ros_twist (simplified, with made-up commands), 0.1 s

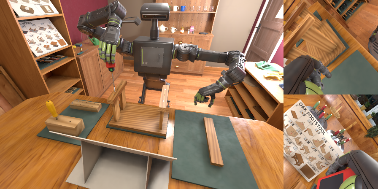R 484 -116 1180, 9 -14 -99, 98 18 7, 35, tips 4 20 123, 22 68 125, 5 72 125, -13 77 122, -28 80 110. L 371 353 916, 12 0 -99, 0 100 0, 40, tips 15 -9 124, 15 -84 125, 6 -44 74, -10 -40 66, -21 -39 60. Base. Camera 1055 164 1397, -81 -20 -56, -24 97 0

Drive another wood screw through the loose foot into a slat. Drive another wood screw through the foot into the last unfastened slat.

right_twist: {linear: {x: 0.000, y: 0.000, z: 0.000}, angular: {x: 0.00, y: 0.00, z: 0.00}}
right_gripper: {position: 0.021}
right_thumb: {thumb_x: 0.000, thumb_y: 0.000, thumb_z: 0.000}
right_index: {index_x: 0.000, index_y: 0.000, index_z: 0.000}
right_middle: {middle_x: 0.000, middle_y: 0.000, middle_z: 0.000}
right_ring: {ring_x: 0.000, ring_y: 0.000, ring_z: 0.000}
right_little: {little_x: 0.000, little_y: 0.000, little_z: 0.000}
left_twist: {linear: {x: -0.021, y: 0.153, z: -0.156}, angular: {x: 0.00, y: 0.00, z: 0.00}}
left_gripper: {position: 0.039}
left_thumb: {thumb_x: 0.000, thumb_y: 0.000, thumb_z: 0.000}
left_index: {index_x: 0.000, index_y: 0.000, index_z: 0.000}
left_middle: {middle_x: 0.000, middle_y: 0.000, middle_z: 0.000}
left_ring: {ring_x: 0.000, ring_y: 0.000, ring_z: 0.000}
left_little: {little_x: 0.000, little_y: 0.000, little_z: 0.000}
cmd_vel: {linear: {x: 0.000, y: 0.000}, angular: {z: 0.00}}
